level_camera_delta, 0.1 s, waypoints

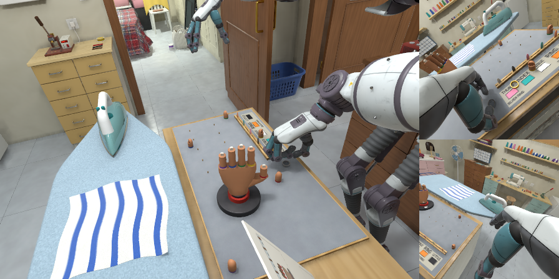R -26 305 1045, 12 97 -23, -89 0 -45, 119, tips 21 -14 152, 30 130 154, 6 130 154. L 186 541 595, 0 100 0, 99 0 13, 19, tips 24 -31 133, 26 -86 135, 9 -54 93. Camera 573, -6 60 80, 100 10 0

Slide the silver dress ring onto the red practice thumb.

R500501500t500500500i500500500m500500500 L501523498500499500501t500500499i500499500m500500500
